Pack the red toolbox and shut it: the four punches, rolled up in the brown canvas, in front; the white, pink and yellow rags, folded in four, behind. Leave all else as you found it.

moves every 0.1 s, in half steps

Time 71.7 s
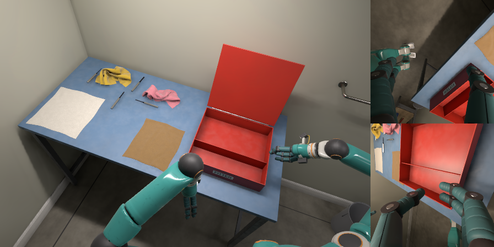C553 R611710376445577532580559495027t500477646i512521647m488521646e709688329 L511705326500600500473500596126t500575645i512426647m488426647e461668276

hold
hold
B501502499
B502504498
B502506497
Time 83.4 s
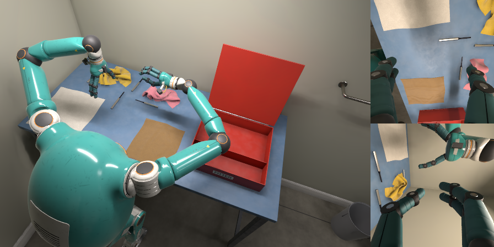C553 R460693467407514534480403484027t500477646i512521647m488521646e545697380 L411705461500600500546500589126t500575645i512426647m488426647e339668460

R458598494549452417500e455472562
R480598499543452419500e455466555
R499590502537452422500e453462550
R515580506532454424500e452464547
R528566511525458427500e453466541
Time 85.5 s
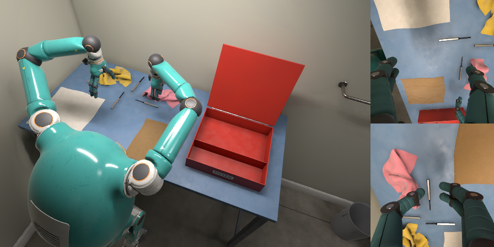C553 R478729472502600505465505406027t500477646i512521647m488521646e516677406 L411705462500600500546500589126t500573646i512428647m488428647e339668459

R495506504 L496510512500482500500t500488500i500512500m500512500
R492510507 L495516518500474500500t500490500i500511500m500511500
R489512508 L492520523500468500500t500493500i500511500m500511500
R491514509 L491522525500466500500t500494500i500511500m500511500
R491512509 L494520524500466500500t500495500i500511500m500511500
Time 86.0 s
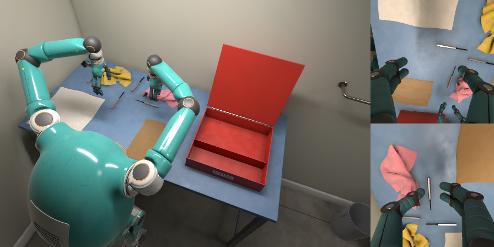C553 R476732474502600505465505406027t500477646i512522647m488522646e514678407 L409710467500600500520500598092t500557646i512448647m488448647e337670459

R491512509 L494520524500466500500t500494500i500511500m500511500
R488512510498498499500 L492522523500466500500t500493500i500511500m500511500
R490512510 L491522525501464498500t500492500i500511500m500511500
R489512508 L493520526501464498500t500491500i500512500m500512500
R491514509 L494522524500466500500t500491500i500512500m500512500
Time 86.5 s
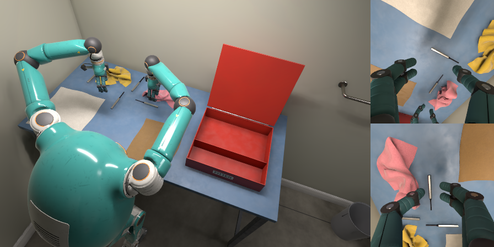C553 R473735476502600504466505406027t500477646i512522647m488522646e510680409 L407716474500600500487500599065t500546646i512465647m488465647e335672459

R491514509 L494522524500466500500t500491500i500512500m500512500
R491512509 L492520523500466500500t500491500i500512500m500512500
R489512508 L492520523500464500500t500489499i500506499m500506499
R489512508499500502500 L492522523500466500500t500488499i500505499m500505499
R490512510 L493522526500466500500t500488500i500502500m500502500
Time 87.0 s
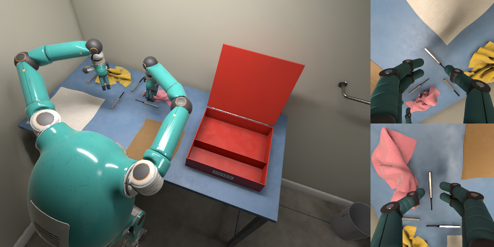C553 R470738479501600504466504406027t500477646i512522647m488522646e506682411 L405722480500600500456500590036t500530645i512477646m488477646e334674459

R490512510 L493522526500466500500t500498500i500503500m500503500e496500498
R491512509 L494522524500464500500t500489496i500511497m500511497
R491512509 L492520523500464500500t500498500i500501500m500501500
R491512509 L493520521500466500500t500488497i500507498m500507498
R489514508 L497524519501466498500t500501502i500495502m500495502
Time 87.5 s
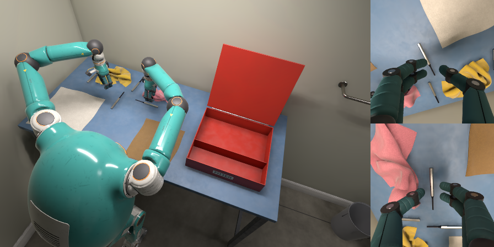C553 R467742481501600504466504406027t500477646i512522647m488522646e502684413 L403727487500600500429500570018t500519644i512484645m488484645e334675459

R489512508 L500526516500466500500
R491512509 L504526509500466500500t500504502
R490512510 L511528501500466500500
R491512509 L512528499500468500500i500499500m500499500
R492510507 L512524499500470500500
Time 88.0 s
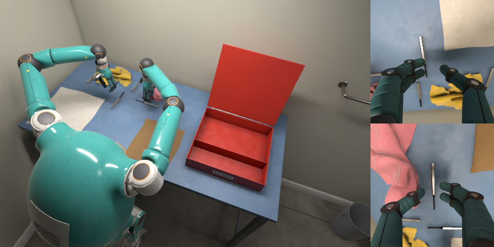C553 R465745483501600504466504406027t500477646i512522647m488522646e498686415 L405735488500600500411500545027t500523646i512479647m488479647e335678460

R493508505 L510520498500476500500
R495506504 L506516497500482500500
R496504503498500499500 L503508499
hold
R500500500500500500500
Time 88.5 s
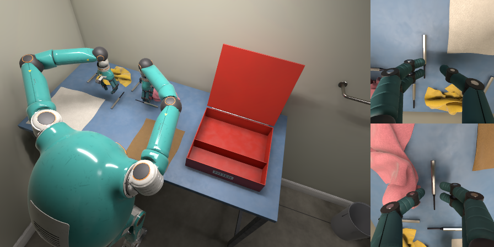C553 R464746484502600503466503406027t500477646i512522647m488522646e495687415 L406738488500600500406500535027t500523646i512478647m488478647e336679461

hold
L501502498
R497506501 L504510497
R496512500499500502500 L508520498500498500500
R496520500 L511530497
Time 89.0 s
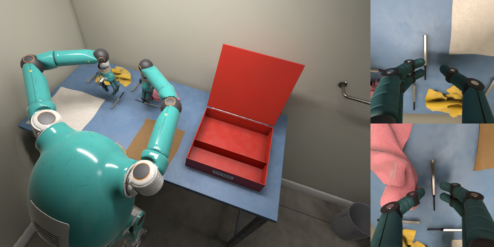C553 R463748484501600503466503406027t500477646i512522647m488522646e496688415 L407741487500600500406500534027t500523646i512478647m488478647e337680462

R497524501499502502500 L514536494
R497526501 L516540495
R496526500499502502500 L516542495501500498500
R496528500 L514542496e512508507
R498528499 L509542496e509508505
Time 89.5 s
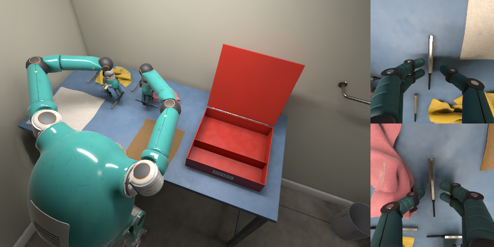C553 R462755484500600502464502407027t500477646i512522647m488522646e495692416 L411752486500600500406500534027t500523646i512478647m488478647e340683464

R500526500 L506540497
R500524500 L504542497500498500500
R500522500 L500536500
R500514500 L500524500
R500512500 L500514500
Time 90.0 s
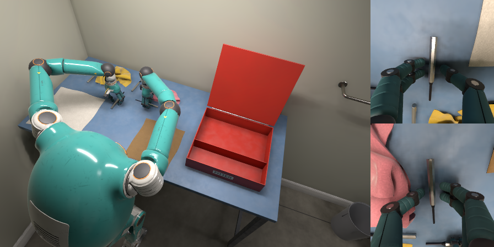C553 R462759484500600502464502407027t500477646i512521646m488521646e494695416 L412760486500600501406500533027t500523646i512479647m488479647e341687465

hold
Li500499500
Ri500501501m500501501 Lm500499500
Rt500504500i500499501m500498501 Lt500497500i500503500m500503500
Rt500506500i500497501m500497501 Lt500495500i500504500m500505500
Ri500496501m500496501 Li500505500
Rt500506499m500496500 Lt500495500i500505500m500505500
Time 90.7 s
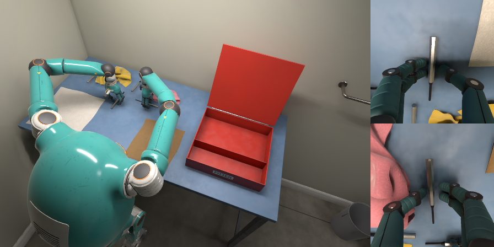C553 R462759484500600502465502406021t500482646i512519646m488520646e494695416 L412760486500600501406500533022t500521646i512482646m488482647e342687465

Rt500506500i500496500m500495500 Lt500495500i500504500m500505500
Rt500505500i500495500m500495500 Lt500495500i500504500m500505500
Rt500505500m500496500 Lt500495500i500505500m500505500
Rt500505500i500496500m500496500 Lt500495500m500505500
Rt500501500i500496500m500501500 Lt500495500i500505500m500505500
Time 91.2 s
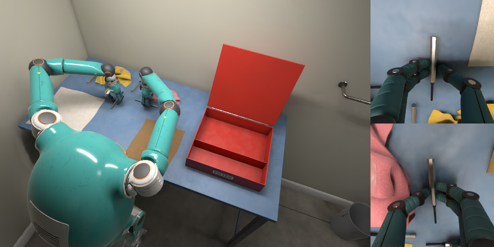C553 R462759484500600502464502407010t500488646i512515646m488515646e494695416 L412759486500600501406499533013t500518646i512488647m488489647e342687465

Rt500503499i500499500m500498500 Lt500494500i500505500m500506500
Rt500511495i500493497m500492497 Li500505500m500506500
Rt500518491i500488495m500486495 Lt500495498i500502499m500503498
Rt500521489i500485494m500484494 Lt500487494i500508496m500508495
Rt500519490 Lt500479490i500513493m500513493
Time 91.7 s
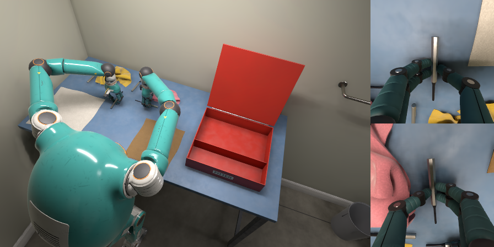C553 R462760484500600502465502407006t500490645i512513645m488514646e495695416 L412760486500600501406499533007t500516645i512491646m488492646e342687465

Rm500485494 Lt500478490i500514493m500515493
Li500514493
hold
hold
R502498501 L503484499
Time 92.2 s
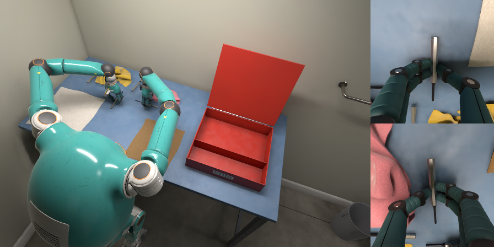C553 R462760484500600502465502407006t500490645i512513645m488514646e495695416 L412760486500600501406500533006t500515645i512492646m488493646e341687465

R502484501498500499500 L504460497498504499500
R503464499 L504442493498512499500
R501454494499500497500t500513493 L504442484498520499500i500509497m500510496
R510462481t500509496i500492497m500492497 L505454478500528500500t500490495i500509496m500510495
R515474472t500492505i500504503m500505503 L506470476500530500500t500504505i500498504m500497503
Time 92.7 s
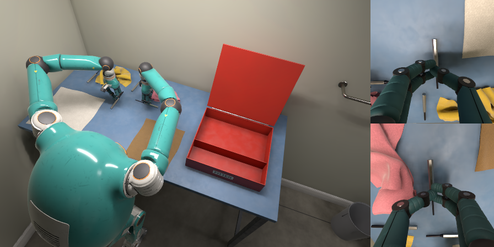C553 R463751482501600501465502406000t500500640i512506643m488506643e497690415 L413747483501600500411501546000t500504641i512499643m488499644e341682464

R512490482t500494505i500502503m500502503 L506488485500518500500
R503498495i500500502m500500502 Lt500502503
Rt500499502i500497501m500498501 Lt500499500i500502500m500502500
Ri500496501m500496501 L500500500i500502499m500502499
R500500500t500503499i500498499m500498499 Lt500506502i500493502m500494502
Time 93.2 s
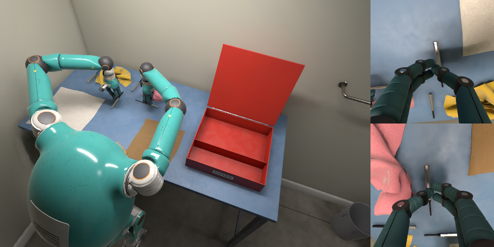C553 R465750480501600501465502407000t500495645i512506647m488507647e500689414 L414745481501600500415501553000t500507645i512497647m488497647e341682464

Rt500512494i500491496m500491496 L500500500t500525507i500476506m500475505
Rt500517490i500487493m500487493 Lt500547506i500455506m500455506
Rt500519489i500485493m500485493 Lt500555499i500439498m500439498
Rt500517490i500486493 Lt500540495
Lt500523495m500472494
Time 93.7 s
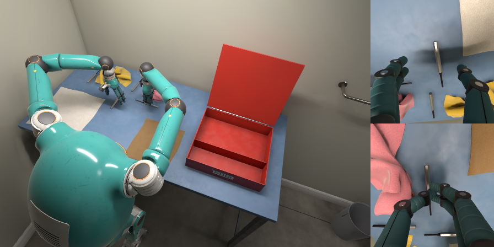C553 R465750480501600501465502407000t500499643i512503645m488503645e500689414 L414745481501600500415501553109t500564649i512437651m488438650e341682464

Rt500515491m500488494 Lt500511496i500489496
Ri500488494 Lt500506498i500495498
Rt500513491i500489494m500489494 Lt500505498m500498499
Rt500505497i500498499m500498499 Lt500503499
Rt500479507i500522507m500522507 Lt500500499
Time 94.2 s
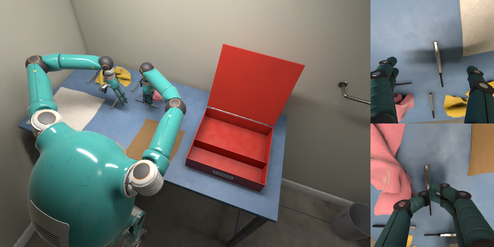C553 R465750480501600501465502407000t500499643i512504645m488504645e500689414 L414745481501600500415501553126t500576645i512426647m488426647e341682464

Rt500445508i500547508m500544508 Lt500499500
Rt500433503i500566501m500564502
Rt500448495i500550495m500549496
Rm500528494
Rt500488495i500511495m500513495
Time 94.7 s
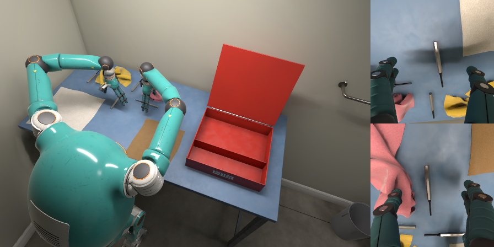C553 R465750480501600501465502407123t500429647i512570649m488569650e500689414 L414745481501600500415501553126t500575645i512426647m488426647e341682464

Rt500494498m500506497
Ri500502499
Rt500499500
Rt500501500
Rt500509500i500492500m500492500 Lt500492500i500507500m500508500
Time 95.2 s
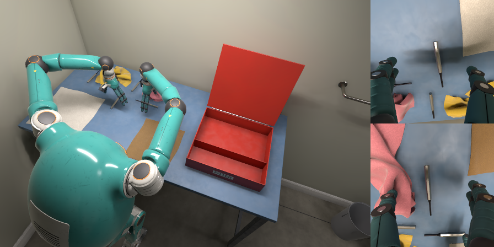C553 R465750480501600501465502407126t500424645i512574647m488574647e500689414 L414745481501600500415501553126t500575645i512427647m488426647e341682464

Rt500513500i500487500m500488500 L500502500t500487500i500512500m500512500
R499502502t500512500m500489500 L499504502500498500500t500488500i500511500m500511500
Rt500509499i500490499m500490499 L498506504500496500500t500491500i500510500m500511500
R499502502t500507500i500489500m500489500 L498504504500496500500t500493500i500510500m500511500
R496502503t500506500i500489500m500489500 L498504504500496500500t500494500i500510500m500511500
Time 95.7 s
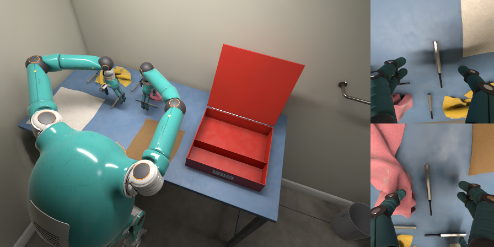C553 R465750480501600501464502407096t500441646i512555647m488555647e500689414 L413746481501600500414501551096t500558646i512445647m488446647e340682464

R496502503t500506500i500488500m500488500 L500504504500496500500t500494500i500510500m500511500
R498502504t500507500i500489497m500489497 L498506504500496500500t500494500i500510499m500511497
R499502502t500507500i500488492m500489492 L498506504500496500500t500493499i500510494m500511492
R499502502t500508500i500487486m500487486 L498506504500496500500t500492499i500511489m500513486
R499502502t500509497i500488487m500488487 L498504504500496500500t500491497i500513485m500512487
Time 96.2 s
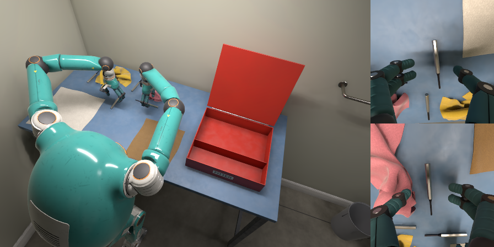C553 R464751481501600501465502407065t500452646i512534636m488534636e499689415 L413748482501600500412501547066t500548645i512463639m488466636e340683464

R498502504t500509493i500490492m500489492 L498504504500496500500t500491494i500511489m500511492
R498502504t500509490i500490497m500490497 L500504504500496500500t500491490i500511494m500510496
R498502504t500512487i500494499m500494499 L500506504500496500500t500488487i500510498m500506499
R499502502t500511490i500494499m500494499 L499506502500496500500t500490490i500505500m500505500
R497502501t500508495i500495500m500495500 L499504502500496500500t500492495i500505500m500505500
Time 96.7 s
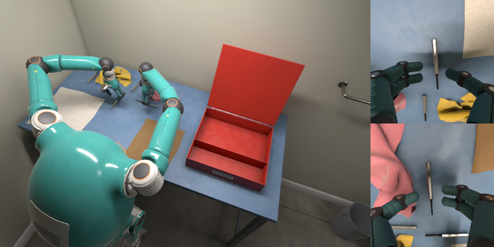C553 R464751482501600501464502407036t500470630i512523630m488523631e498690415 L413749483501600500410501544036t500530630i512477631m488477631e340683464

R496502503t500506498i500495500 L498504504500496500500t500495498i500504500m500505500
R498502504502500501500t500505500i500497500m500497500 L498504504500496500500t500495500i500504500
R499502502t500507500 L500504504500496500500t500495500
R499502502t500506499i500498499m500498499 L500504504500496500500t500496500
R498502504t500502500i500499500m500499500 L498506504500496500500t500492497i500505498m500505498
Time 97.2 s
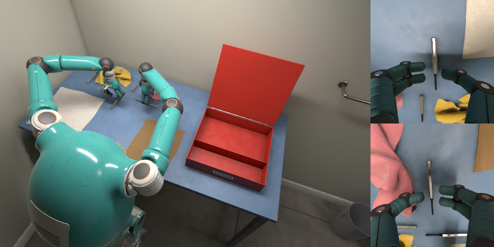C553 R463752482501600502464502407023t500479629i512518630m488519630e497690415 L412750484500600500409501541025t500523629i512481631m488481630e340684464

R496502503t500502499i500497499m500497499 L498506504500496500500t500498500i500501500m500501500
R496502503t500507496i500493497m500493497 L498504504500496500500t500495498i500504498m500504498
Rt500501500i500501500m500501500 L498504504500496500500t500500502i500498501m500498501
R501502503 L498504504502496501500t500500501
R499502502m500504502 L498504504502496501500m500497501
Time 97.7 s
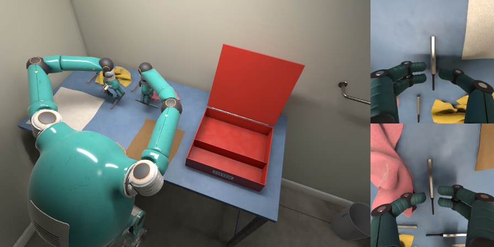C553 R462752483501600502465502407020t500481629i512517630m488518630e496690415 L412751485500600500407500537020t500519629i512482630m488482630e340684464

R498502504t500499501i500502501 L501504503500496500500
R498502504 L500506504500496500500
L498506504500496500500
R497502501 L498504504500496500500
L499502502500496500500
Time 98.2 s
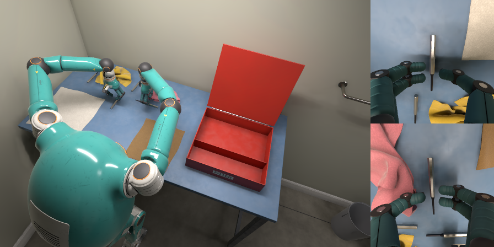C553 R462753484501600502465502407022t500480629i512519630m488518631e495691416 L412752486500600500406500534021t500520629i512482631m488481630e340685464

R499502502 L499502502
L499502502
hold
hold
R500506500 L500506500
R500512500 L500514500500498500500
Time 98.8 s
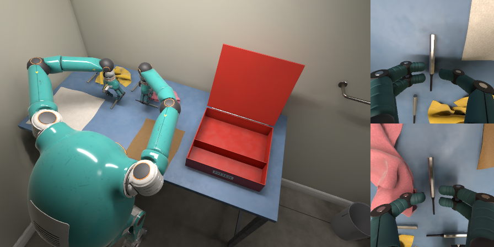C553 R462753484501600502465502407022t500480629i512519630m488518631e494691416 L411753487500600500406500533021t500520629i512482631m488481630e340685464

R500520500 L500520500
R499522502499500502500 L500522500
R499524502 L500524500
R500524500 L500526500
R500526500498498499500 L500526500
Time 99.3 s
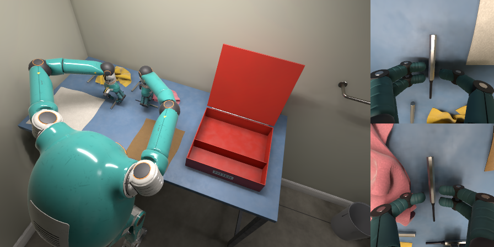C553 R462759484500600501464501407022t500480629i512519630m488518631e494695416 L411759487500600500405500532021t500520629i512482631m488481630e341688465

R500524500 L500522500
R498520499 L500518500
R500514500 L500514500498500499500
hold
hold
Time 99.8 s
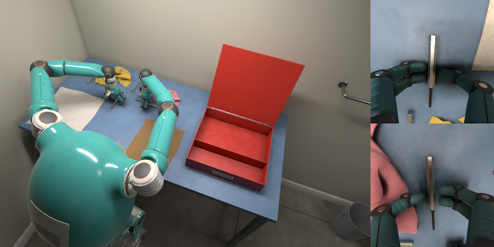C553 R462764484500600501465501406021t500480629i512519630m488518631e493697416 L411764487500600499405500532021t500520629i512482631m488481630e341690465

hold
R500500500
Rt500506500i500495500m500495500 Lt500494500i500505500m500505500
hold
Ri500495500m500495500 Li500505500m500505500
Rt500503500i500495500m500495500 Lt500497500i500505500m500505500
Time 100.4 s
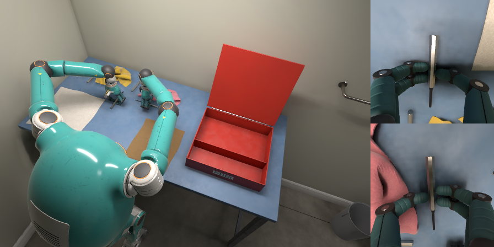C553 R462764484500600501465501406011t500485629i512514630m488514631e493697416 L411764486500600500405501532011t500514629i512486631m488486631e341690465

Ri500495500m500495500 Lt500498500i500505500m500505500
Rt500498500i500499500m500499500 Lt500502500i500501500m500501500
Rt500501499i500498499m500498499 Lt500500499i500501499m500501499
Rt500504498i500496498m500496498 Lt500497497i500502498m500502498
Rt500505498
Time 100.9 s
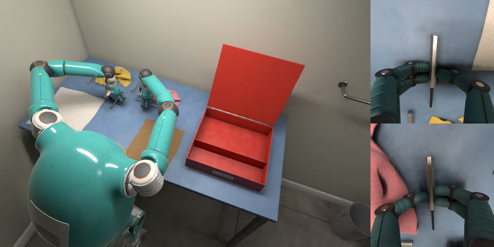C553 R462764484500600501465501406008t500486629i512511630m488511631e493697416 L411764486500600500405500532009t500514629i512488630m488488630e341690465

Lt500496498i500503499
Lm500502499
Lt500497499
Lm500503499
R500498500 L502498501
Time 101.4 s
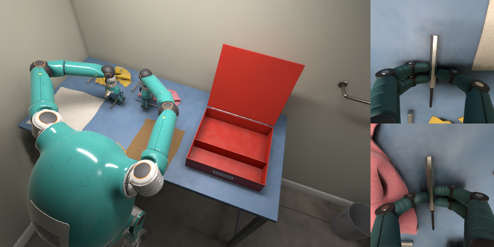C553 R462764484500600501465501406008t500486629i512511630m488511631e493697416 L411764486500600499405500532008t500514629i512489631m488489630e341690465

R500494500 L502494501
R500490500 L501490498
R500486500 L501486498t500497499i500503499
R501484498 L500484500502500501500
R501482498 L500482500t500496499
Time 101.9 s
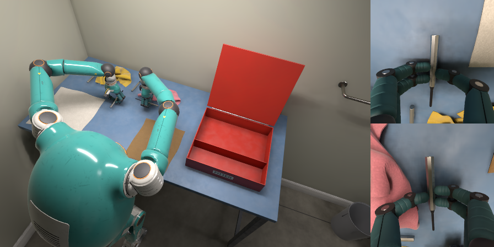C553 R462760484500600501465501406008t500486629i512511631m488511631e493696416 L411760486500600500405500532007t500513629i512490631m488489630e341688465

R500484500 L500484500
R500484500 L500484500m500503499
R500484500 L500484500t500496498i500504498
R500482500500502500500 L500482500
R500486500 L500484500
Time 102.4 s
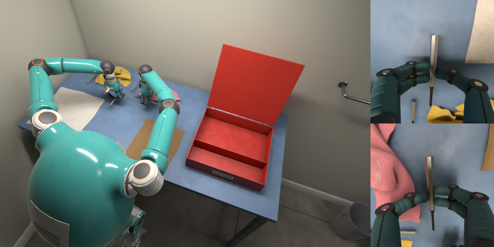C553 R462756484500600501464501407008t500486629i512511631m488511631e494693416 L412756486500600500405500532006t500513630i512489631m488489630e341687465

R500490500 L500490500
R500494500 L500494500
R500496500
hold
hold
R506500489 L504500493500508500500
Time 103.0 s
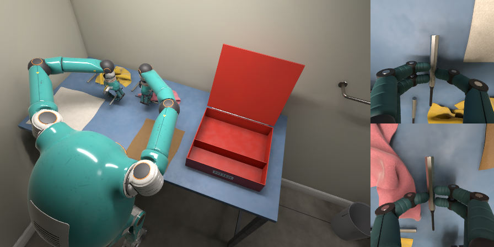C553 R462755484500600501464501407008t500486629i512511631m488511631e493692416 L412755486500600500405500532006t500513630i512489631m488489630e341686464

R512500477 L508500484500518500500
R519500465 L512500477500528500500
R523498458 L514500474500534500500e510494503
R524498456499498502500 L515500472500536500500
R523498458 L517500473500536500500
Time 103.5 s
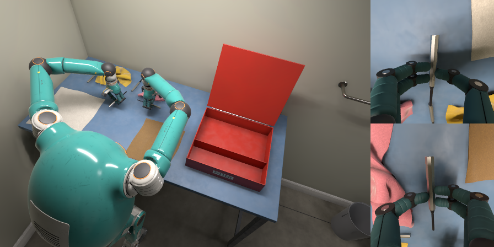C553 R467755475500600501465501406008t500486629i512511631m488511631e507691412 L415755481500600500417500555006t500513630i512489631m488489630e342686465

R521498457 L517500473500536500500
R521500457 L515500472500534500500
R523500458 L514500474500534500500
R523498458 L515500472500536500500
R523498458 L515498472500536500500
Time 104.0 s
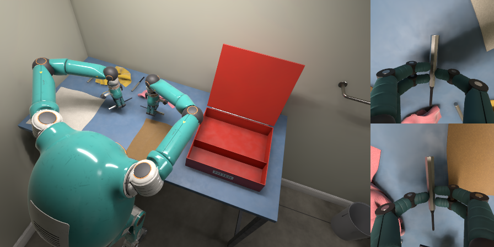C553 R473755463500600501465501406008t500486629i512511631m488511631e520690405 L419755473500600500440500580006t500513630i512489631m488489630e345687466

R523500458 L515498472500536500500
R523500458 L517500473500534500500
R521500457 L520500472500534500500
R524500456 L522500471500536500500
R524500456 L522500471500536500500e528498506
